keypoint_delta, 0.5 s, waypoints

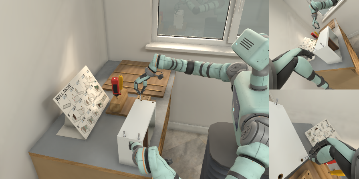R 22 668 1056, 0 100 -1, -100 0 -9, 0, tips 12 34 104, 20 47 105, 5 45 104. L -3 678 592, -9 97 24, 34 26 -90, 81, tips 12 10 103, 20 -89 104, 5 -90 106. Base. Camera 912, -1 52 85, 100 2 0

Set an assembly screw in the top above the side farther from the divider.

R506507506497499491497498491t500503499i499497499m500499500 L500500500t500500500i500500500m500501500 B501500500
